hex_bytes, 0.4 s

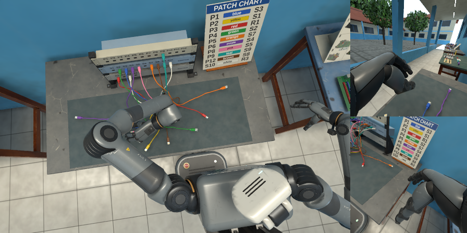R 592 972 212, -28 95 -11, -32 2 95, 96, tips 17 -13 122, 29 106 123, 6 107 125, -18 107 121. L -215 954 145, -74 66 14, 44 30 85, 20, tips 17 -28 123, 25 -65 125, 6 -65 125, -13 -40 67. Base. Camera 1196, 0 98 21, 100 0 0

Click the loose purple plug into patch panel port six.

8008008008008008000008008008008008008008008008008008008007766E77F48AB74A71FC94800800800800800800800800800800800800800800800
